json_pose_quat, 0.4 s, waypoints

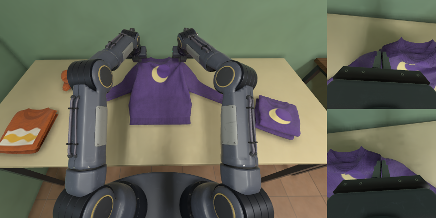R 772 -103 158, 53 0 -85, 0 -100 0, 3. L 772 142 156, 53 0 -85, 0 -100 0, 4. Base. Head 0 54. Camera 48 0 680, 58 0 -81, 0 -100 0
{"right": {"position": [0.772, -0.103, 0.158], "rotation": [0.001, -0.961, 0.000, -0.275], "gripper": 0.003}, "left": {"position": [0.772, 0.142, 0.156], "rotation": [0.002, 0.962, -0.001, 0.275], "gripper": 0.004}, "base": [0.000, 0.000, 0.000], "head": [-0.002, 0.948]}

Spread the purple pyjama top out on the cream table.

{"right": {"position": [0.766, -0.103, 0.230], "rotation": [0.001, -0.947, 0.001, -0.321], "gripper": 0.001}, "left": {"position": [0.765, 0.142, 0.229], "rotation": [0.002, 0.947, -0.002, 0.320], "gripper": 0.001}}
